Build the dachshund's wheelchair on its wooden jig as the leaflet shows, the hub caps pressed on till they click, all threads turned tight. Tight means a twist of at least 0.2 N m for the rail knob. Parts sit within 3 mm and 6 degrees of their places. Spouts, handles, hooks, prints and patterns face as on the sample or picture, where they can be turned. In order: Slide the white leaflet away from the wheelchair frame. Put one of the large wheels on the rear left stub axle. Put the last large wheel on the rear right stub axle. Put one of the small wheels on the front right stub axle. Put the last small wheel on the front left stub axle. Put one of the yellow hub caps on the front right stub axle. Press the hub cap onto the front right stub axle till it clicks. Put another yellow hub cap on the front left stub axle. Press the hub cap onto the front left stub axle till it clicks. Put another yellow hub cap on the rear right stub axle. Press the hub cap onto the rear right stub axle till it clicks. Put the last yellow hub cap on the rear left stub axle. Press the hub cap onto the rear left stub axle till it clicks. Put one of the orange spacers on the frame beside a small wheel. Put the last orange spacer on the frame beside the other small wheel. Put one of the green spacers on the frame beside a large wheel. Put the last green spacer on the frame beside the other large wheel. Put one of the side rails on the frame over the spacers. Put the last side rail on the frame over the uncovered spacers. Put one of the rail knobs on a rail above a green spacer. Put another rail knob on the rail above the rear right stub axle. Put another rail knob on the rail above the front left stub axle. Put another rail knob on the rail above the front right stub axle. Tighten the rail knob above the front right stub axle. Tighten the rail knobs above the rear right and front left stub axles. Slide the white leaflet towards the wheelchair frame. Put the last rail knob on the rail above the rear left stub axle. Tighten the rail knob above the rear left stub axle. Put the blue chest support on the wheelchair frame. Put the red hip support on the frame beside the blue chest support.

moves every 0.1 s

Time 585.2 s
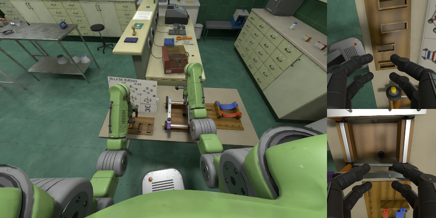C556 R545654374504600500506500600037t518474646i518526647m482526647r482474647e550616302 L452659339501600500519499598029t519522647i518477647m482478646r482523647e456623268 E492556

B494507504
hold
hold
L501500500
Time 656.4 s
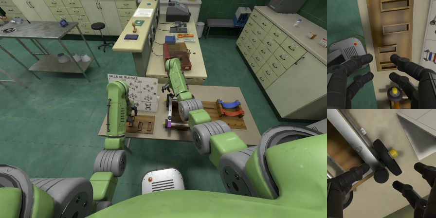C556 R517663396500600500423500563074t519472647i518562646m482528647r482437646e535607320 L451654338500600500519500598029t519522647i518477647m482478646r482523647e453619265 E492556

Ri500467501r500533501
Ri500479499r500521499
Ri500490499r500510499
hold
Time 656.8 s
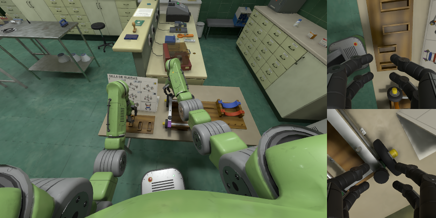C556 R517663395500600499423501564042t519472647i518530647m482528647r482470647e535607320 L451654338500600500519500598029t519522647i518477647m482478646r482523647e453619265 E492556

Rr500502500
hold
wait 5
R501500499
hold
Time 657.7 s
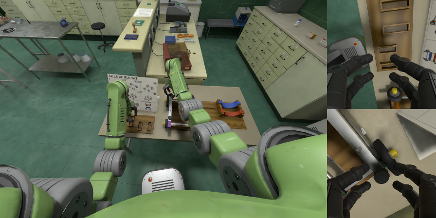C556 R518664396500600499423501564040t519472647i518529647m482528647r482472646e535607320 L451654338500600500519500598029t519522647i518477647m482478646r482523647e453619265 E492556

hold
Rt500502500i500498500m500498500r500501500
R501499499m500497499r500503499
R503499501t500510498i500487497m500486497r500513497
R504499502t500502500i500497500m500498500r500503500
R504500502t500508498i500489498m500490498r500510498
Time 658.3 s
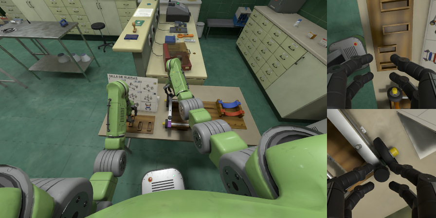C556 R519664396500600499423501564026t519479646i518521645m482520645r482479645e535606321 L451654338500600500519500598029t519522647i518477647m482478646r482523647e453619265 E492556

R504499502t500497501i500503502m500504502r500496502
R504499502i500503501m500504501
R504500502i500505501
R503500502
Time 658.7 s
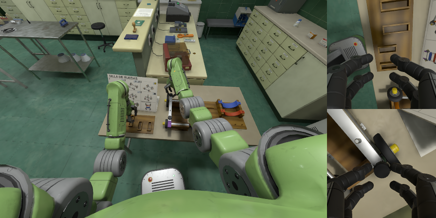C556 R520664398500600499423501564031t519476647i518523647m482523647r482476647e536604322 L451654338500600500519500598029t519522647i518477647m482478646r482523647e453619265 E492556

R502499501
hold
hold
Rt500505500i500495500m500496500r500505500
